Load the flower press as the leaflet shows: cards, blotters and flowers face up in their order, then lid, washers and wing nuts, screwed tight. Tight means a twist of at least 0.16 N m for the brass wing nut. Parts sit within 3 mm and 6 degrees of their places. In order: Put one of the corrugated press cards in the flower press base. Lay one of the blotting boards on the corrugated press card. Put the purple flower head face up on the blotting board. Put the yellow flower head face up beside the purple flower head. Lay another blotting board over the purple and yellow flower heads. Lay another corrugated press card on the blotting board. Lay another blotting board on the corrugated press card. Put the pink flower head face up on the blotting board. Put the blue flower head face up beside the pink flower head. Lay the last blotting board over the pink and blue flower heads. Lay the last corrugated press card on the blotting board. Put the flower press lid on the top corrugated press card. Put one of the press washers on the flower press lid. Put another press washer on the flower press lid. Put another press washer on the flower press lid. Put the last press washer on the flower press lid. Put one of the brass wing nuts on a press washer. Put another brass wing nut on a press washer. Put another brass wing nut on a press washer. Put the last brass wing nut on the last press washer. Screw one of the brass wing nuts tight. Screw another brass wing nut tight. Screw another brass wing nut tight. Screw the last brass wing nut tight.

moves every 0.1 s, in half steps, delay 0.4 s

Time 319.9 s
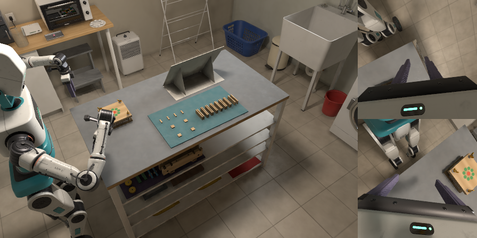C545 R387780496466592519520488597128e400747412 L320787605500600500476500597050e247734614

R475500530500448474500e503468562
R482500526498458478500e501470552
R488500519496468482500e500472542
R491500513497476486500e499480530
R495500507499486492500e498488518
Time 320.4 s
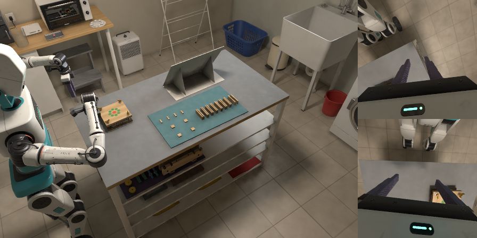C545 R377781510487599503454491588128e405738438 L320787605500600500476500597050e247734614

hold
R500500500
hold
hold
R500480504500500500495e502476500 L502478500500498500500
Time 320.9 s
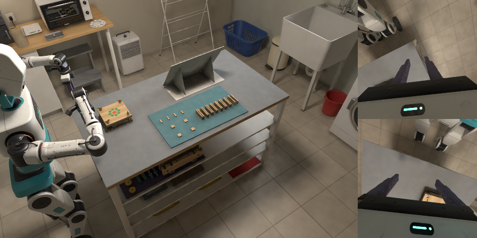C545 R374781514500600500434501575128e405732448 L320787605500600500476500597050e247734614

R505464514500498500460e501450510 L506460499500494500497
R516480549500498500460 L524470496500478500500
R529510584500500500460 L546490494500458500500
R537528605e480482572 L568504492500438500500e577526513
R540532609502500500460e474484575 L582508491500424500500e583502513
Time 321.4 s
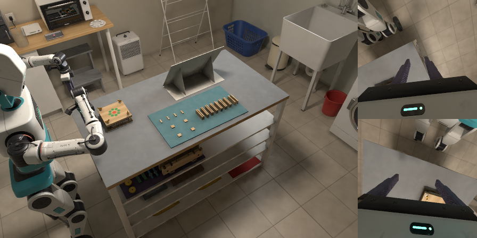C545 R374778515500600500434500575128e405730448 L320784604500600500475500597050e247734615

R537534599502500500460e470502573 L593506488500412500495e589484510
R532540586502500500460 L605508485500402500500e599482503
R521544554504500498460 L611510486502396498500e604484495
R508540519504500498462 L613510484502394498500e597480489
R500526502 L613508484502392498500
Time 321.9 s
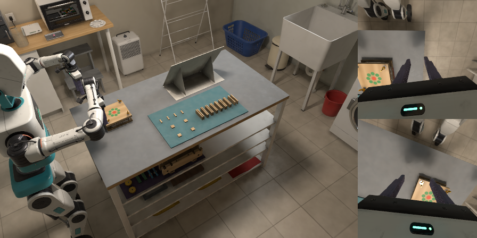C545 R382782538499600499433500574088e401723464 L336783602499600499430500571042e264739618

L615508484502392498500
L611512484500396498500
L605510485500400498500
L593510488502410498500
L581510489502424498500
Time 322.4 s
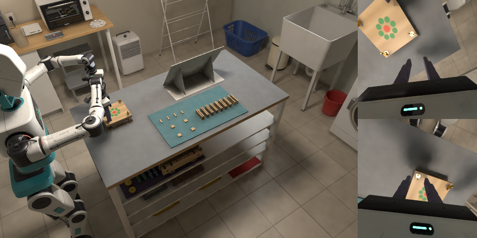C545 R386790548500600500433500574048e396728474 L366785598499600500402499480042e293734616

L565508490500438496500
L552508493500452496500
L532516497500470498500
L514522499500486498500
L504518500
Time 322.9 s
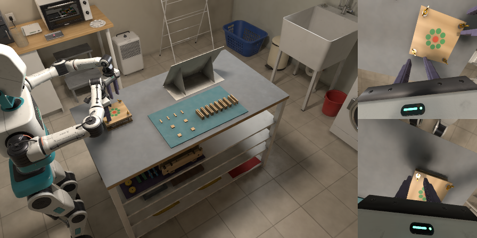C545 R386791548500600500433500574042e396728473 L392787595499600500449499414042e318734603

hold
hold
hold
hold
R498506500500494500500 L494514499500498500500
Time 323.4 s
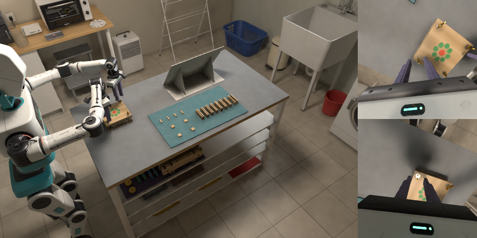C545 R386791548500600500433500574042e396728473 L398791594500600500466500406042e324735598

R496510498500486500500 L490526497502496502500
R496516498500486500500 L492530497
R498520498500490500500 L498524498
R498522500500494500500 L500516500
R500522500500498500460 L500506500500500500460
R500514500500500500460 L500500500500500500460
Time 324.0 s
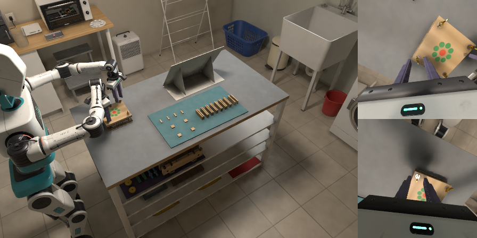C545 R385792548500600500429500570042e396728473 L396794594500600501468500405042e322737599

R500504500500500500460 L500498500500500500460
L500498500500500500460
R500500500500500500478
hold
R500500500500506500500 L500500500500508500500
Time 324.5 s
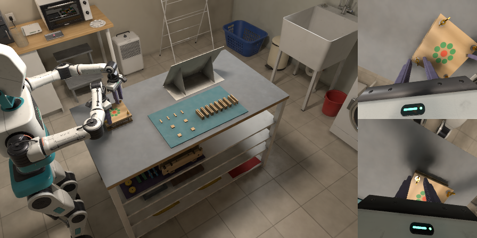C545 R385797547500600500426500567032e396731473 L396797594499600501468501405028e322739599

R500500500500540500500 L500500500498546500500
R500500500500578500500 L500500500498588500500
R500500500500594500500e500498500 L500500500500608500500
R500500500500596500500 L500500498500610500500
R500500500500596500500 L500500498500610500500
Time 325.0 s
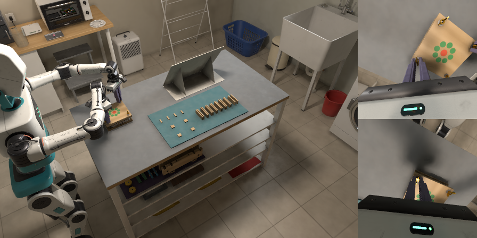C545 R385797547500600500430500571012e396731473 L396797594499600501461500408012e322738599

R500500500500598500500 L500500498500612500500
R500500502500598500500 L500500498498612500500
R500500502500598500500e498500504 L500500498498612500500
R500500502500596500500 L498500498500612500500
R500500502500596500500 L498500498500612500500
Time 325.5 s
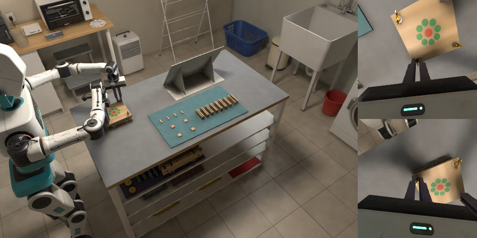C545 R385797547500600500510500599012e396732473 L396797594500600501402500483012e322736600

R500500502500598500500 L498500498500612502500
R500500504500598500500 L498500498500610502500
R500500504500598500500e500500498 L498500498498610502500
R500500504502598500500 L498500498498612502500
R502500504502596498500 L498500500500612502500
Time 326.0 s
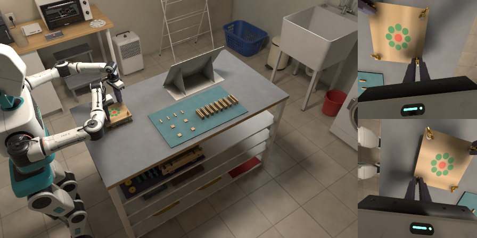C545 R385797547500600499585500552012e396733473 L397797594501600501436500577012e321735600

R502500504502596498500 L498500500500612502500
R502500504502598500500 L498500500500612502500
R502500502500598500500e500502498 L498500500500612500500
R502500502500598500500 L498500500500610500500
R502500502500598498500 L498500500500610502500
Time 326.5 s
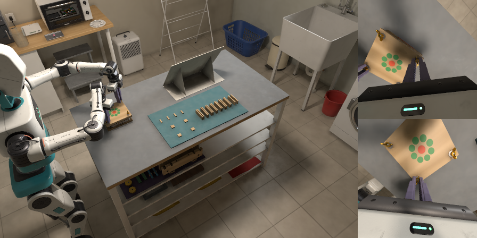C545 R385797547500600499594500465012e396735473 L396797594500600501534499594012e322734600

R502500502500598498500 L500500500500612502500
R502500502500596500500 L500500500500612502500
R502500502500596500500e500504498 L500500500500612500500
R502500500500598498500 L500500500500612500500
R502500500500598498500 L500500500500610502500
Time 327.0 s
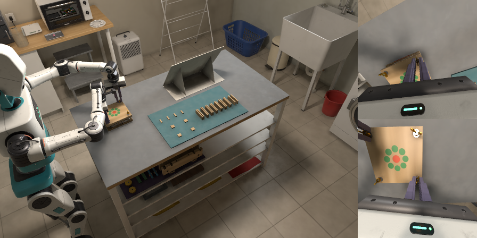C545 R384797547500600499528500404012e395736474 L396797594500600501599500517012e321732601

R502500500500598500500 L500500500500610502500
R502500500500598500500 L500500500500612500500
R500500500500590498500e498504502 L502500500500604500500
R500500500500556498500 L502500500500564500500
R500500500500520500500 L502500500500524500500
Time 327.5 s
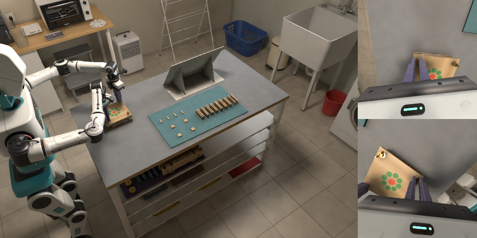C545 R385797547500600500441500419012e395739474 L396797594500600500564500423012e321732601

hold
hold
R500500498500500500530 L502500498500498498530
hold
hold
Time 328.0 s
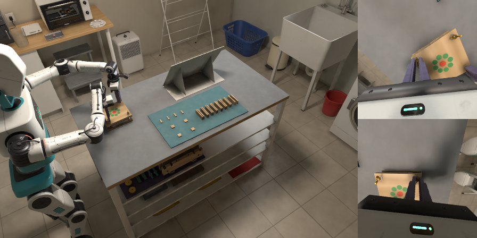C545 R385797548500600500408500460012e395740474 L396797594499600500509500400012e322731600

L500500500
hold
hold
R500500502500492500500 L500500500500492500500
R500500500500454500500 L500500500500454500500
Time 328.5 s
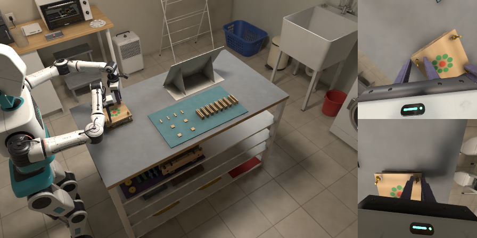C545 R385797547500600500408500460037e395740474 L396797594500600500509500400042e321731601

R500500500500414500500 L500500500500412500500
R500500500500394500500 L500500500500392500500
R500500500500390500500e504482500 L500500500500388500500
R500500500500390500500 L500500500500386500500
R500500500500390500500 L500500500500386500500
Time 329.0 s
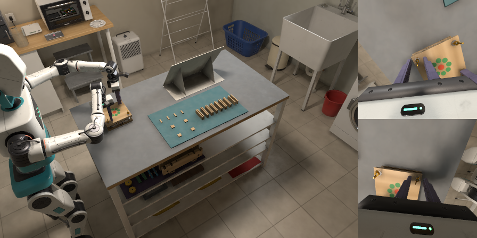C545 R385797547500600500420500439042e395740474 L396797594500600500533500405042e321731601

R500500500500392500500 L500500500500388500500
R500500500500392500500 L500500500500388500500
R500500500498390500500 L500502500500388500500
R500500500498390500500e500488502 L500500500500388498500
R500500500500392500500 L500500500500386498500
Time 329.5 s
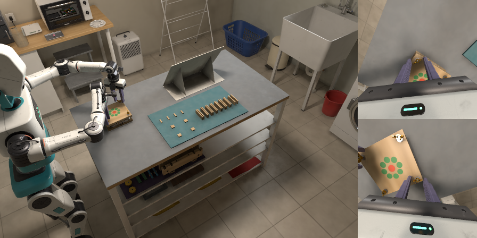C545 R385797547500600500511500401042e395737473 L396797594500600501598500482042e322732600

R500498500500392500500 L500500500500386500500
R500500500500390500500 L500500500500388500500
R500500500500390500500e502492498 L500500500500388500500
R500500500500390500500 L500500500500388500500
R500500500500392500500 L500500500500388500500
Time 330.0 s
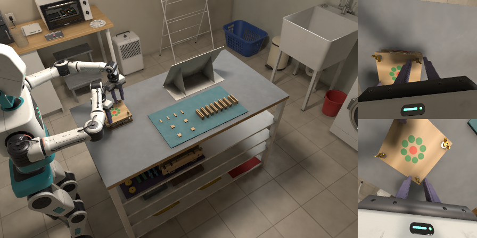C545 R385797547500600500591500458042e396735473 L396797594500600500563500577042e321733600

R500500500500392500500e502490498 L500500500500388500500
R500500500500390500500 L500500500502388500500
R502500500500390500500 L500500500502388500500
R500500500500392500500 L500500500500386500500
R500500500500392500500 L500500500500386500500
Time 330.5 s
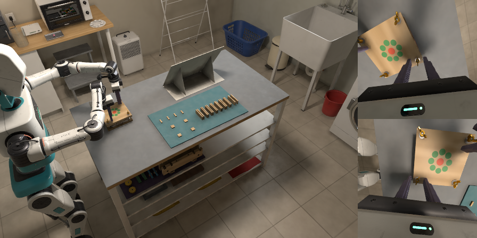C545 R385797547500600500583500556042e396734473 L396797594500600500464500593042e322734600

R500500500500390500500e500490502 L500500500500388500500
R500500500500390500500 L500500500500388500500
R500500500500390500500 L500500500500388500500
R500500500500390500500 L500502500502388500500
R500500500500398500460 L500500500502396500460
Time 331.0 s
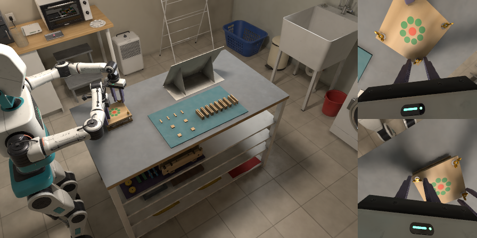C545 R385797547500600500495500600042e396733473 L396797594500600500401500514042e322735600

R500500500500438500460 L500498500500434500460
R500500500500478500460 L500500500500476500460
L500502500500496500466
R500500500500500502473
hold
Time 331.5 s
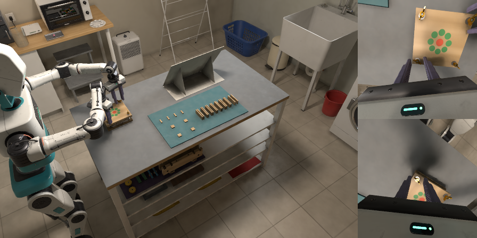C545 R385797547500600499415501552042e396731473 L396797594500600501434500425042e322737600

R500500502502508500500e502494498 L500500500500510500500
R500500502502546500500e502496498 L500502500500548500500
R500500502500588500500 L500502500498590500500
R500500502500606500500 L500502500498610500500
R500500502500608500500e500500500 L500502500500612500500
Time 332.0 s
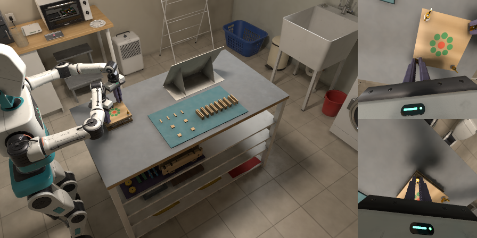C545 R385797547500600499413500549011e396732473 L396797594500600501437500422011e322737599

R500500500500610500500 L500502500500612500500
R500500500500610498500 L500502500500614500500
R500500500500610500500 L502502500500614500500
R500500500500610500500e500502500 L502502500500614500500
R500500500500610500500 L502502500500614500500
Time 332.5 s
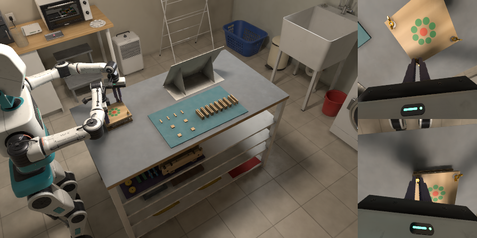C545 R385797547500600500479500598011e396732473 L396797594500600500400500498011e322736600

R500500500500610500500 L502500500500614500500
R500500500500610500500 L502500500500614500500
R500500500500610500500e498504504 L504502500498614500500
R500500500500610500500 L504502500498612500500
R500500500500608500500 L504502498498612498500
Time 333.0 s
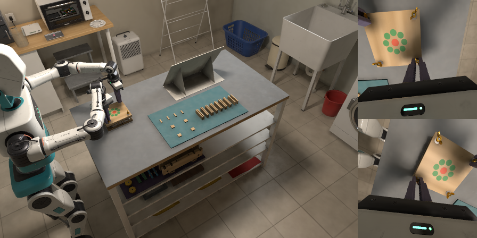C545 R385797547500600500573500568011e396733473 L396797594499600501450499587011e322734600

R500500500500608500500e500502498 L504500498498614498500
R500500500500610500500 L504500498500614500500
R500500500500610500500 L504500498500614500500
R500500500500610500500 L502500496498614500500
R500500500500610500500e500504498 L502500496498614500500
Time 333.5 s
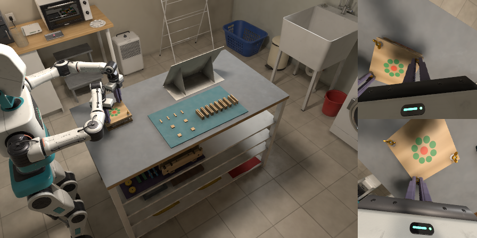C545 R385797547500600500596500473011e396735473 L396797594499600500551500586011e321733600

R500500500500610500500 L502500496498614500500
R500500500500610500500 L502500496498614500500
R500500500500610500500 L502500496498614502500
R500500500500610500500e498508500 L500500496498614502500
R500500500500610500500 L500500496500614500500
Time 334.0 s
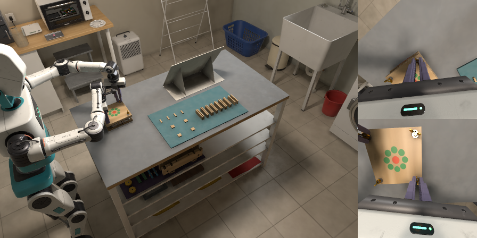C545 R385797547500600500526500403011e396736473 L396797594500600501600500496011e321732601

R500500500500610500500 L500500496500614500500
R500500500500602500500 L500500496500606502500
R500500500500562500500e500502500 L500500498500566502500
R500500502500522500500 L500500498500524500500
hold
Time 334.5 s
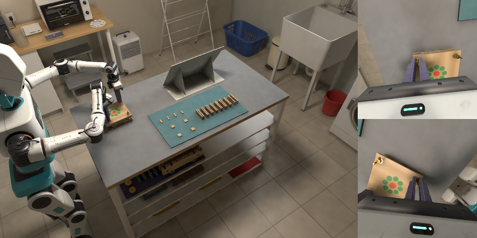C545 R385797547500600500430499429011e395739474 L396797594500600501545500411011e321731601

hold
R500500502500500500531 L500500498500500502531
hold
hold
hold
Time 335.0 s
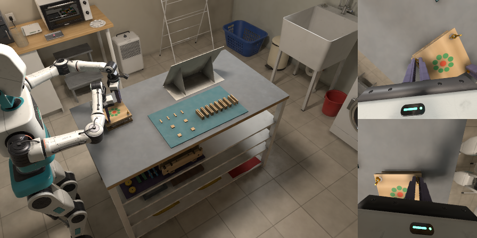C545 R385797547500600499408499460011e395740474 L396797594500600501506501400011e321731601

hold
hold
R500500498500492500500 L500500500500492500500
R500500498500452500500 L500500500500454500500
R500500500502412500500 L500500500500412498500
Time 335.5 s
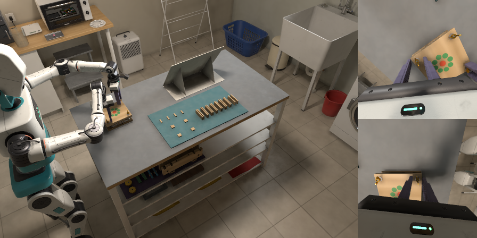C545 R385797548500600499408499461042e394740474 L396797594500600501506501400042e322731600

R500500500502394500500 L500500500500392498500
R500500500500390500500e504484498 L498500500500388500500
R500500500498388500500 L500500500500388500500
R500500500500388500500 L500502500500390500500
R498500500500388500500 L500502500500390500500
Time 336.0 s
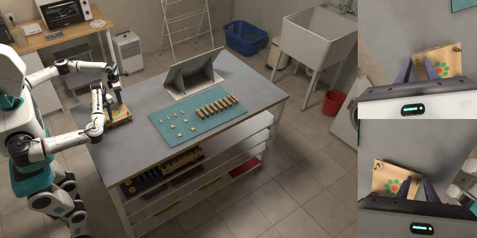C545 R385797548500600500434500425042e395740474 L396797594500600501548500412042e322731600

R500500500500390500500 L500500500500388500500
R500500500500390500500e502488500 L500500500500388498500
R502500500500390500500 L500500500500390498500
R500500500500388500500 L500500500500390500500
R500500498500388500500 L500500500500388500500
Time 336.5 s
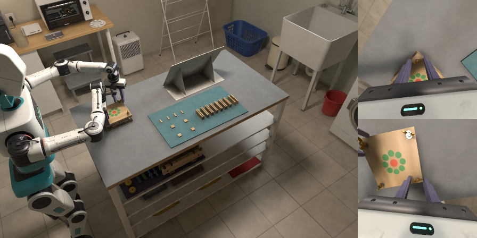C545 R385797548500600500533500405042e395737473 L396797594499600501600501498042e322732600

R500500500500390500500e502488500 L500500500500388500500
R500500500500390500500 L500500502500390500500
R500500500500388500500 L500500500500390500500
R502500500500388500500 L500500500502388500500
R502500500500390500500 L500500500502388500500
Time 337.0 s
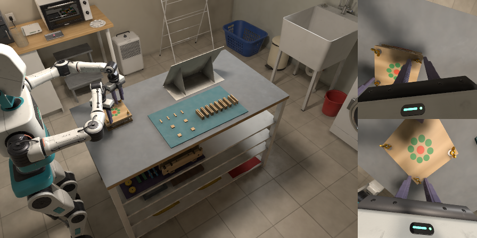C545 R385797547500600500598500481042e396735473 L396797594500600500551500586042e322733600

R500500500500390500500e500492502 L500500500500390498500
R500500500500388500500 L500500500500390498500
R500500500500388500500 L500500500500388500500
R498500500500390500500e502490496 L500500498500390500500
R500500500502390500500 L500500500500390500500
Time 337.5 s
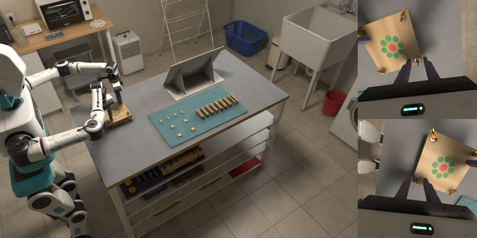C545 R385797547500600500566501575042e396733473 L396797594500600500451500587042e322734600

R500500500502388500500 L500500502500388500500
R500500500500388500500 L500500500500388500500e504514496
R500500500500390500500 L500500500500390500500
R500500502500390500500 L500500500500390500500
R500500500500388500500 L500500500500388500500
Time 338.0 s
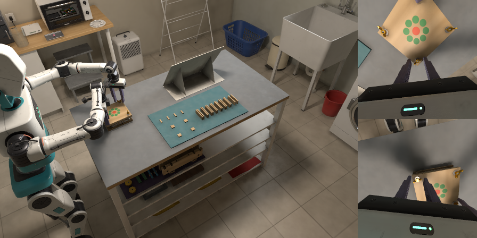C545 R385797547500600500468500595042e396731473 L396797594500600500400500502042e321735600

R500500500500396500460e500490502 L500500498500396500460
R500500500500436500460 L498500500500436500460
R500498500500478500460 L500500500500478500460
R500500500
hold
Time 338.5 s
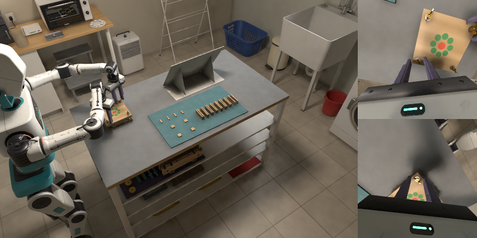C545 R385797547500600500402500520042e396731473 L396797594500600500448500414042e322738599

R500500500500500500477 L500500498500500500477
L500500500
hold
R500500500500508500500 L500500500500508500500
R500500500500546500500 L500500500500546500500
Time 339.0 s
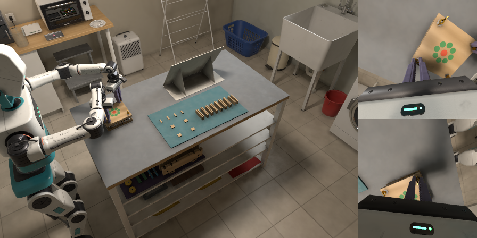C545 R385797547500600500400500501012e396730473 L396797594500600500465500406011e322738599

R500500500500588500500 L500500500500588500500
R500500500500608500500 L500500500500608500500
R500500500500612500500 L500500500500612500500
R498500500500612500500e500498500 L500500500500612500500
R498500500500610500500 L500500500500612500500
R498500500500610500500 L502500500500610500500
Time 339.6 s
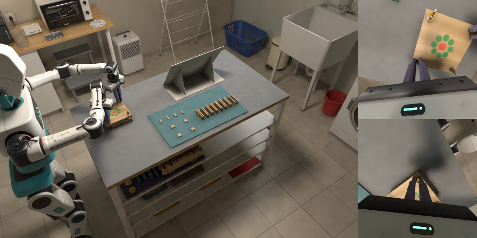C545 R385797547500600500406500534011e396731473 L396797594500600500436500423011e322738599

R498500500500612500500 L502500500500610500500
R500500500500612500500 L502500500500612500500
R500500500500610500500e500500500 L500500500500612500500
R500500502500610500500 L500500500500612500500
R500500502500612500500 L502500500500612500500
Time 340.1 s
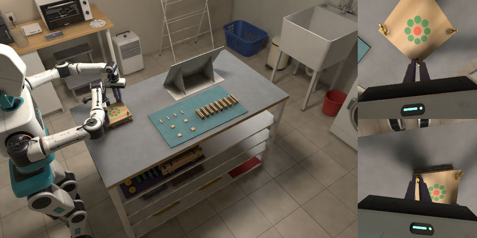C545 R385797547500600500483500598011e396732473 L396797594500600500401500517011e322736600

R500500502500612500500 L502500500500612500500
R500500502500612498500e500502498 L502500500498612500500
R500500502502612498500 L502500500498612500500
R500500502502612500500 L502500498500612500500
R502500502500612500500 L500500498500610500500
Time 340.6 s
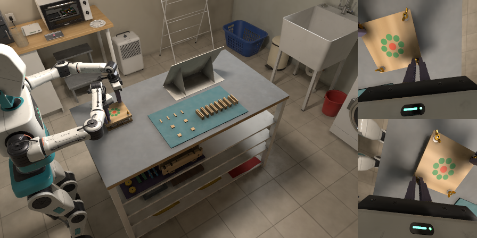C545 R385797547500600499577501564011e396733473 L396797594500600501466499594011e322734600

R502500502500610500500e498504502 L500500498498610500500
R502500502502610500500 L500500498498612500500
R502500502502612498500 L500500498500612502500
R502500502500612498500e498508500 L500500498500612502500
R502500502500612500500 L500500498498612502500
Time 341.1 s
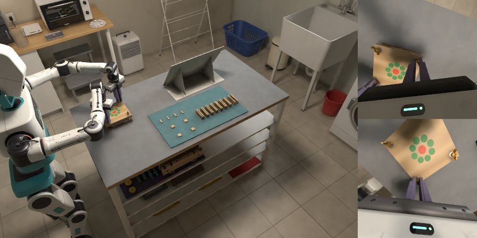C545 R385797547500600499594500465011e396735474 L396797594500600501564499577011e321733600

R502500500500612500500e500506498 L500500498498612502500
R502500500500612498500 L500500498500612502500
R502500500500612498500 L498500498500612500500
R502500500500612500500 L498500498500612500500
R502500500500610500500e500506498 L498500498500612502500
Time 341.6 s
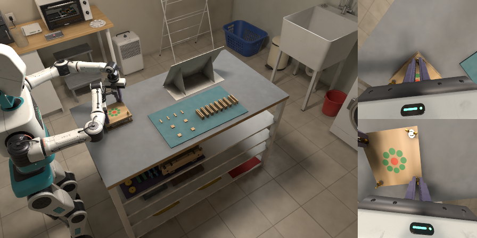C545 R384797547499600499517500401011e395737474 L396797594500600501598500482011e321732600

R502500500500604498500 L498500498500604502500
R502500500500566498500 L498500498500564502500
L498500498500524502500
hold
hold
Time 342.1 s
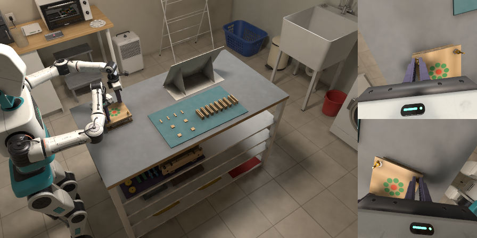C545 R384797547499600500423499436011e395740474 L396798594501600500533500406011e321731601

R502500500500500500531 L498500498500498502531
hold
hold
hold
hold
hold
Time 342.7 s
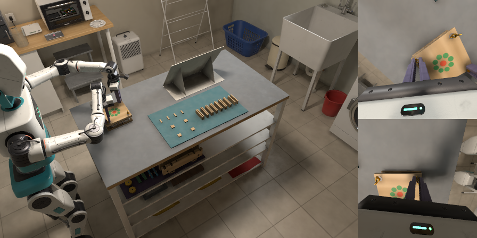C545 R385797547499600500408499461011e395740474 L396798594500600500505500400011e321731601

R498500500500492500500 L500500502500492500500
R498500500500454500500 L500500502500454500500
R500500500500412500500 L500500500500412500500
R500500500500392500500e504484498 L500500500500392500500
R500500500500390500500 L500500500500388500500
